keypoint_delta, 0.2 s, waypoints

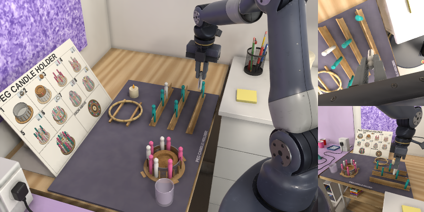R 149 596 975, 0 100 1, 92 1 -39, 13. Base. Camera 1567, 0 60 80, 100 1 0

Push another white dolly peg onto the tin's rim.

R469500402505500501494500498 B500500500
